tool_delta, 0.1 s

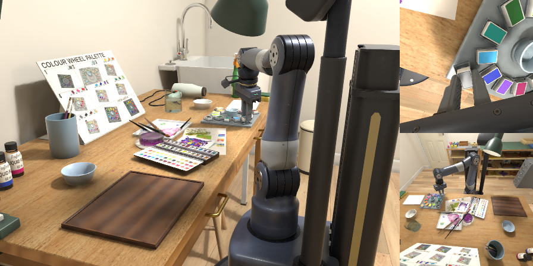R 174 361 1277, 2 99 15, -42 -13 90, 19. Base. Camera 402, 0 32 95, 100 1 0

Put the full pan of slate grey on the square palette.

R500500506500501499491 B500500500
